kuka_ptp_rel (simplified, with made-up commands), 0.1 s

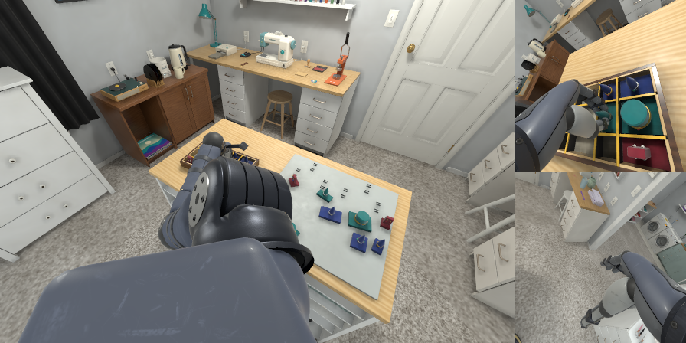R joints 103 39 -74 116 -107 98 -106, 496 -113 1293, 0 0 -100, 100 0 0, 96, tips 15 -12 123, 21 106 124, 4 106 125, -13 107 122, -28 104 102. L joints -31 21 77 89 29 -63 9, 60 753 912, -1 2 -100, -23 -97 -1, 9, tips 15 -35 124, 24 -59 125, 6 -59 125, -10 -43 56, -22 -42 51. Torso joints 828. Base. Head 79 46. Camera 65 79 1540, 13 68 -72, 98 -19 0

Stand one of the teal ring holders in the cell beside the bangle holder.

L: PTP_REL {A1 0.12, A2 -0.08, A3 -0.13, A4 -0.29, A5 -0.08, A6 0.35, A7 -0.10}
L: GRIP(0.0)
